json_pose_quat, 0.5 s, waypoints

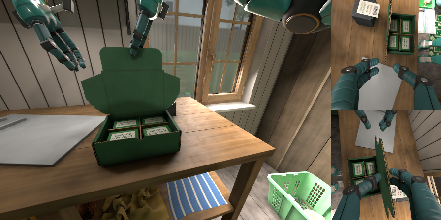R 582 -2 282, 24 42 -87, 97 -7 23, 17, tips 0 -18 145, 12 16 146, -12 16 146. L 578 170 241, 1 -36 -93, -100 -7 1, 30, tips 0 24 145, 12 -23 146, -12 -23 146. Base. Head -11 23. Camera 196 -18 242, 90 -18 -39, -20 -98 0
{"right": {"position": [0.582, -0.002, 0.282], "rotation": [0.068, -0.691, -0.677, -0.242], "gripper": 0.017, "thumb": [0.000, -0.018, 0.145], "index": [0.012, 0.016, 0.146], "middle": [-0.012, 0.016, 0.146]}, "left": {"position": [0.578, 0.170, 0.241], "rotation": [0.130, 0.719, -0.670, 0.132], "gripper": 0.030, "thumb": [0.000, 0.024, 0.145], "index": [0.012, -0.023, 0.146], "middle": [-0.012, -0.023, 0.146]}, "base": [0.000, 0.000, 0.000], "head": [-0.198, 0.398]}

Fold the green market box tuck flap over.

{"right": {"position": [0.584, 0.001, 0.275], "gripper": 0.000, "thumb": [0.000, -0.009, 0.145], "index": [0.012, 0.007, 0.147], "middle": [-0.012, 0.007, 0.147]}, "left": {"thumb": [0.000, 0.025, 0.145], "index": [0.012, -0.021, 0.146], "middle": [-0.012, -0.022, 0.146]}, "head": [-0.191, 0.400]}
